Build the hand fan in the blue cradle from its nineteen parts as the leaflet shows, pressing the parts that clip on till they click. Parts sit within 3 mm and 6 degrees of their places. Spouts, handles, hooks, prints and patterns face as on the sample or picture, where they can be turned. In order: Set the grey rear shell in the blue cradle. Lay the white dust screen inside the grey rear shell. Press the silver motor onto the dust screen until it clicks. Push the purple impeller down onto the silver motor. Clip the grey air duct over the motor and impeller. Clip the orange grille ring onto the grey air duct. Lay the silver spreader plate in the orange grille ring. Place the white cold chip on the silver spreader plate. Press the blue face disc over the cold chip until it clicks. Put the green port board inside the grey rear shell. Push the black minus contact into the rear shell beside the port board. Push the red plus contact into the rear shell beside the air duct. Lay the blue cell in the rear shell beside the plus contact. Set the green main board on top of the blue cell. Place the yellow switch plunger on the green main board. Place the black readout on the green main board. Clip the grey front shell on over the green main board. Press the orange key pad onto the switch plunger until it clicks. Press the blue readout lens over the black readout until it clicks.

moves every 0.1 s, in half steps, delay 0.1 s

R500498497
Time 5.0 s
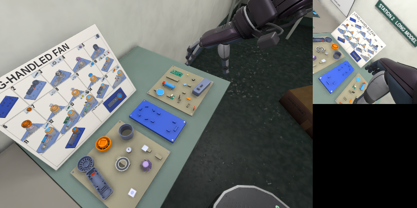C552 R532570337500600500409500542081t513490603i518589604m503590605r489590602l476588586e616530354

B504499500
B514497500
B528493500
B542490500
B552487500
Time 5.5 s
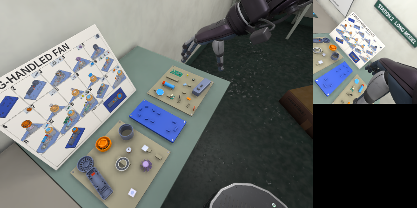C552 R525570343500600500409500542081t513490603i518589604m503590605r489590602l476588586e608530360

R494504502 B560485500
B563484500
B563484500
B559485500
B552487500
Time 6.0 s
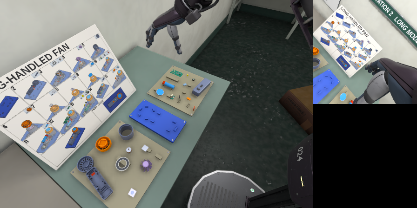C552 R499570364500600500409500542081t513490603i518589604m503590605r489590602l476588586e583530380

B540490500
B527494500
B513497501
hold
hold
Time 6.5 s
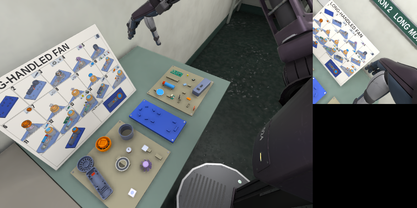C552 R489570371500600500409500542081t513490603i518589604m503590605r489590602l476588586e573530388

hold
hold
hold
hold
hold
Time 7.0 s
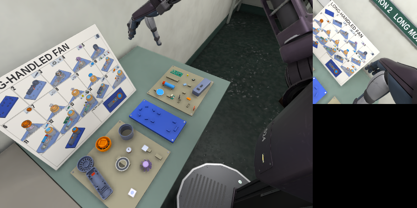C552 R489570371500600500409500542081t513490603i518589604m503590605r489590602l476588586e573530388

hold
hold
Ri501500500r500487501l500496502
Ri502500500m501500500r500463494l502476506
Rm502500500r502448471l505451493
Rr502460456l506451469
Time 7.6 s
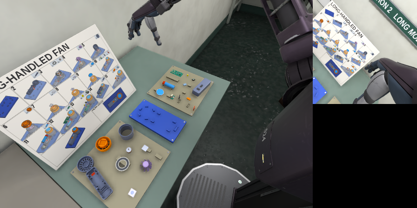C552 R489570371500600500409500542081t513490603i519589604m504590605r489551594l478560591e573530388

Rr502484464l504473462
Rr501497484l501494472
Rl500500491
Rr500500496l500500496
R500500493497500500500l500501498
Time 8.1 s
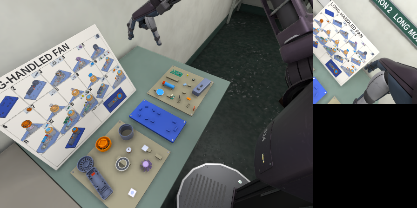C552 R489570371500600500409500542081t513489603i520589604m505590605r492533558l482532552e573530388

R498504484488502501500l500501498
R495510466475502503500
R492514446461504504500
R491512427445508506500
R491508410428514503500e497522510
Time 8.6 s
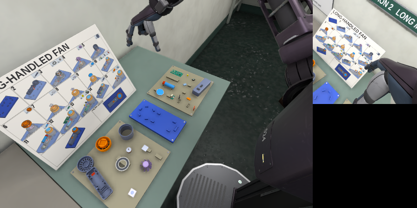C552 R487573361497597475410509544081t513489603i520589604m505590605r492534555l482533550e572533389

R491498397411518501500e498526511
R491482390396524497500e497532512
R491464393384532491500e498540514
R488442402371538483500e499548516
R481424424361544473500e502550516
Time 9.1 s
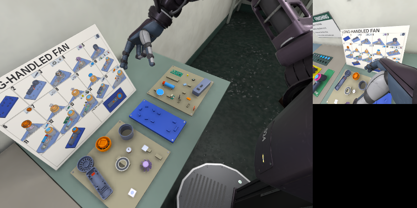C552 R485565334486543411422551537081t513489603i520589604m505590605r492534555l482533550e571541392

R476410453351548463500e503550515
R469408488343552452500
R462416523336554439500
R455436553331554428500
R451466576328552421500
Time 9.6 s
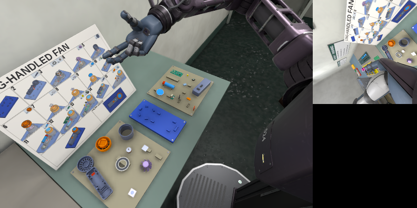C552 R475542334441445441458583464081t513489603i520589604m505590605r492534555l482533550e572552395

R455506588327550414500
R465546590328550411500
R481584579336550412500
R497614564343552412500
R519630546354554413500
